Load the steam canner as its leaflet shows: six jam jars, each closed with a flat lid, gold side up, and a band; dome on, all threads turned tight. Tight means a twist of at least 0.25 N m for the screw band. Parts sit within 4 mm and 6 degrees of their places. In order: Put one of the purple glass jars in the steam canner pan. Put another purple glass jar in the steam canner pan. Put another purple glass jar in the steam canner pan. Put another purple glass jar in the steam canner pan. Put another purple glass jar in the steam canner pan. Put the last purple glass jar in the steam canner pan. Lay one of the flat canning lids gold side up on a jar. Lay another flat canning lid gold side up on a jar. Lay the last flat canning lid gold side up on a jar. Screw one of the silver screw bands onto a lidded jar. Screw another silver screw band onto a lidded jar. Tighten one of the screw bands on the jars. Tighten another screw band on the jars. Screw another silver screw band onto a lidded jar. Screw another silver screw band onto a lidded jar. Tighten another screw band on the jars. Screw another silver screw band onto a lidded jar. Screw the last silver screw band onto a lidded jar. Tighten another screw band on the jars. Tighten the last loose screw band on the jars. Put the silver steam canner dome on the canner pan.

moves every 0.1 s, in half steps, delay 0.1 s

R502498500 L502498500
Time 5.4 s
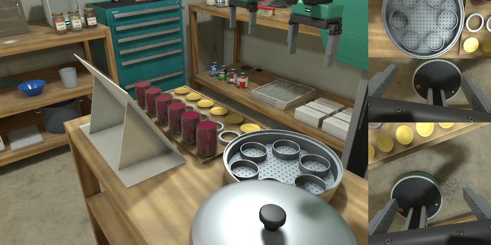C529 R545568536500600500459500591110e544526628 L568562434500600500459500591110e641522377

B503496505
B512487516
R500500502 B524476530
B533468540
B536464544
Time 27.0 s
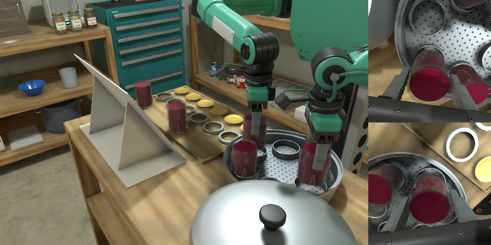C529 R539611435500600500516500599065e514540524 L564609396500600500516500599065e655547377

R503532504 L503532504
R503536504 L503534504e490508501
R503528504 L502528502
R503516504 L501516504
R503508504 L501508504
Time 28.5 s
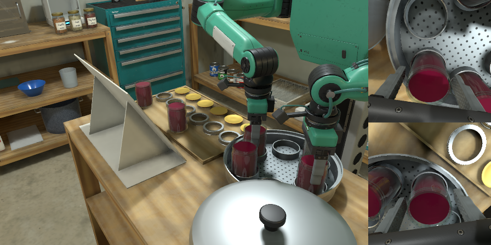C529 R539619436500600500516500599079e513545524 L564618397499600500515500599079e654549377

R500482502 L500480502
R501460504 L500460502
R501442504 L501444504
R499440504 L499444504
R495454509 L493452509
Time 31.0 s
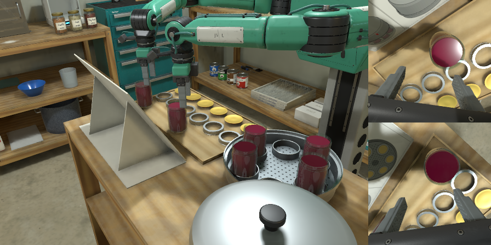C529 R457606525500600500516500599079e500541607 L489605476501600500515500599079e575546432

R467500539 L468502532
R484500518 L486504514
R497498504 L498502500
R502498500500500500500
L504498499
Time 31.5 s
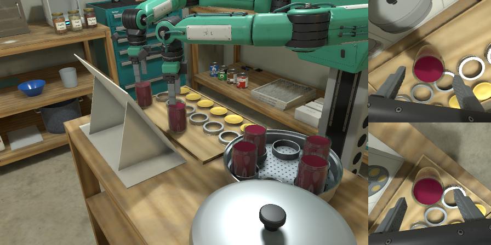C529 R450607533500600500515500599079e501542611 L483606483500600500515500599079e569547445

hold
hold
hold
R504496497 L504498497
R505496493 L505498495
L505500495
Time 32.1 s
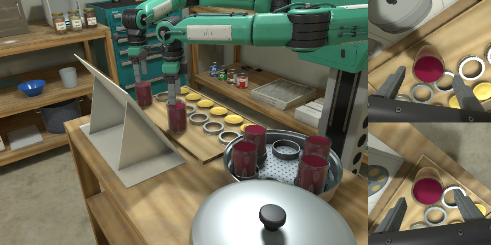C529 R450607533500600500516500599079e501542611 L483606483500600500515500599079e569547445

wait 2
L504496499
R502500500 L504500499
R502522498e496502488 L504522499
R500550498e494514485 L504550499
R500562500 L504560499
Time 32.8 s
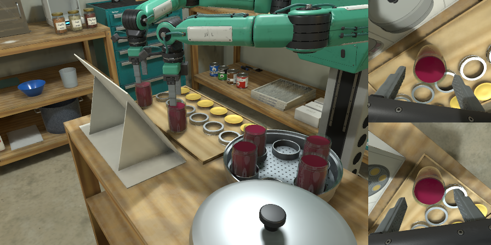C529 R450609532500600500515500599079e500542610 L483608482500600500515500599079e570548445

R502556500 L504556499
R504534499 L504534501
hold
hold
hold
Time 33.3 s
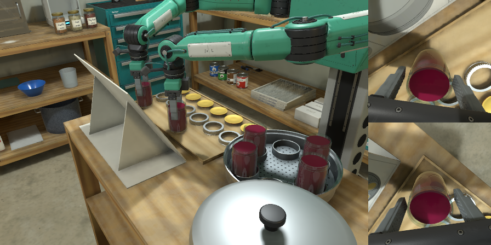C529 R450620532500600500515500599079e500546609 L483619482500600500515500599079e570554445

R502498500500500500477 L502498500500500500477
hold
hold
R502496500
L504496499
R504490497 L504490497
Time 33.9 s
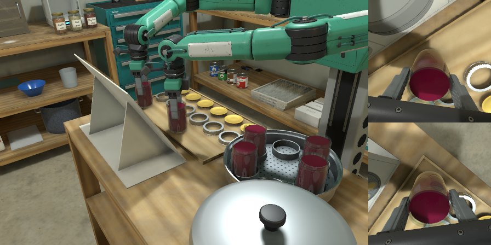C529 R450620532500600500515500599065e500546609 L483619482500600500515500599065e569554445

R507480495 L505480495
R524454481 L514456484
R546430466 L526432468e513464460
R569412444 L540414448e522454441
R587408428 L548412435502500500500e531450431
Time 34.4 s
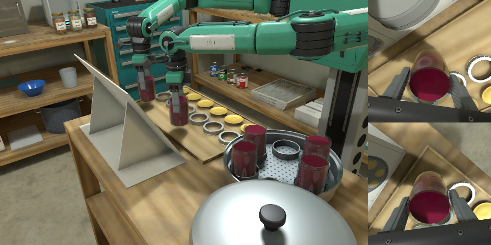C529 R456611527500600500516500599065e500543609 L486610478500600500515501599065e571550440

R596412419 L551416427
R600418416e493462448 L551420425
R602434416500500500500e492466439 L552438424
R602456418e493470434 L554460424
R600478416 L552480422
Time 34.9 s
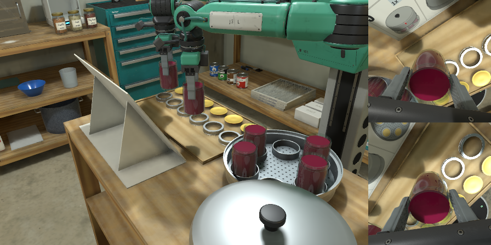C529 R480592506500600500516500599065e499533599 L499592459500600500515500599065e583539420

R600490416 L552490422
R602494416 L552496424
R604496416 L554496424e551500447
R602494418 L552494424e554498450
R602494418 L554494424e556500452
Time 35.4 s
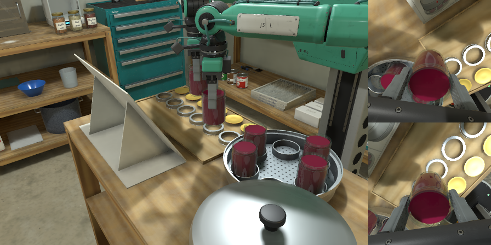C529 R506591485500600500516500599065e498530580 L512591439500600500516500599065e597538404

R600496418 L554496424e553506457
R600496418 L553496426e553504461
R600496418 L551496427e552500465
R602494418 L553494426
R600494420e540494394 L553494426
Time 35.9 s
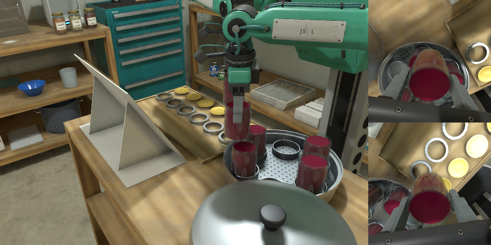C529 R532591463500600501516499599065e502527554 L525591419499600500516500599065e613538392

R598494420e547494397 L551496427
R597496423e551498400 L551496429
R595498425e554504406 L550496433500500498500
R580506437e550512419 L541502444
R560518454e540516438 L531512458
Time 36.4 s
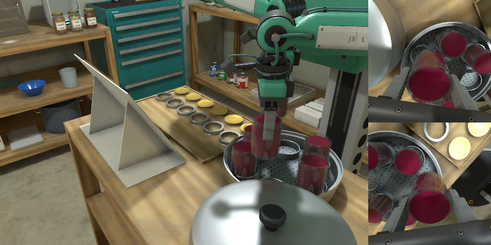C529 R557591442500600501516499599065e515526527 L538591400500600500516500599065e629539384

R535538475 L517534476
R515556490 L509552491
R502566500 L504564499
R501564504 L503560504
R501546504 L501542504
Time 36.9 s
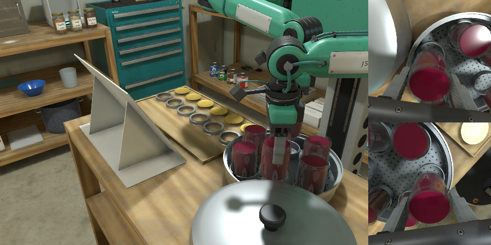C529 R564603436500600500516500599065e520532518 L541602394500600500515500599065e633545381

R503526504 L503524504
hold
L503498504
R501494504 L501494504
hold
hold
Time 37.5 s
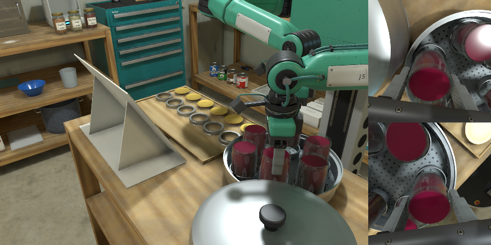C529 R564610437500600500516500599065e520536517 L541609394500600500515500599065e633548381

hold
L501494504
R499496508 L499494506
L499494508
Le492492503
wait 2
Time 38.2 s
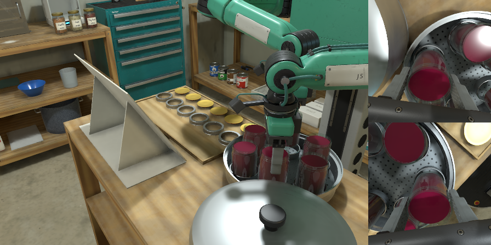C529 R563610437500600500516500599065e519537517 L540609395500600500515500599065e633547381

R502512502 L503510504
R503532504 L504530503
R503540504 L503538504
R500530502 L500530502
R501520504 L501520504
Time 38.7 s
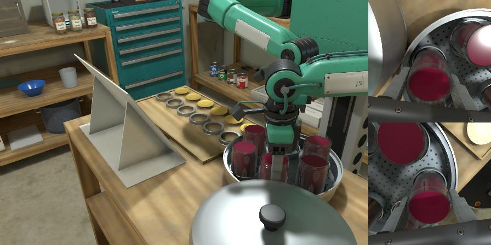C529 R563616437500600500516500599065e519540517 L541615395500600500515500599065e633550381

R503510504 L503510504
R503502504
hold
hold
R501500504500500502514 L501500504502500500514
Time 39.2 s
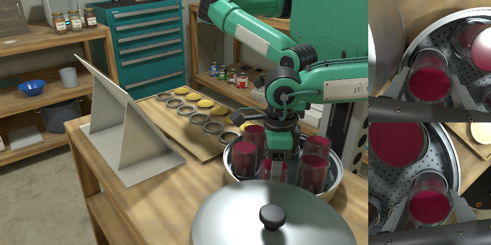C529 R564619437500600500516500599065e519542517 L541618395499600499515501599065e633551381

L501498504
R501498504
hold
hold
R500496502 L501496504
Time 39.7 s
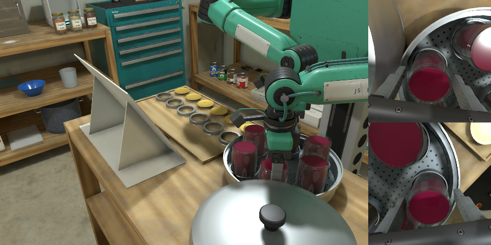C529 R564620438500600500516500599079e519542516 L541618395499600500515500599079e633551381

R500490502 L500490502
R500480502 L500480502
R500460502 L500460502
R501444504e500488500 L501444504e496474503
R501442506e499470508 L501440504
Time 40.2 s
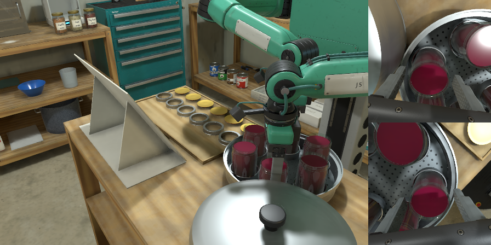C529 R563614437499600500516500599079e519540517 L541613395499600501515500599079e633550381

R497452508 L501452508
R485470522 L503472522500502498500
R474488544 L501488540500504498500
R455498573500502498500 L501496566500506500500
R442498594500504500500 L501496587500508500500
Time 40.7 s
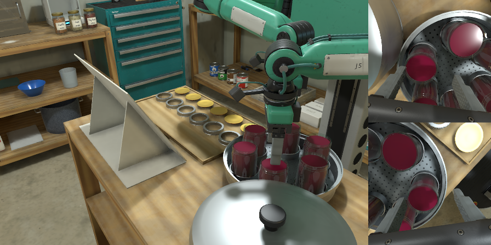C529 R560606443500600500516500599079e516534522 L541605401500600500517500598079e632545382

R434498610500504500500 L503496600500510500500e475494509
R432498614 L504498604500510500500e469490512
R431500616502504500500 L506498602500510500500
R430498614 L506498602500510500500
R430498614500504500500e470498627 L506498602500510500500
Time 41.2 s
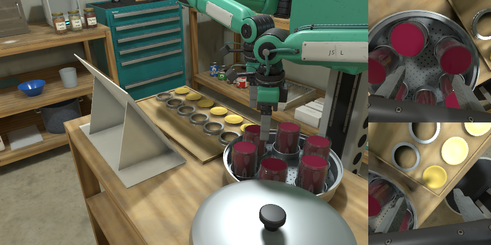C529 R542606471500600500519500598079e502532550 L542605426500600500526500597079e626544384

R430498614e479498630 L504498604500510500500
R433498616502504500500e487502631 L504498604502510500500
R431502616e495508632 L504500604502510500500
R430514612502504500500 L506514602500510500500
R432528610 L505530600500510500500
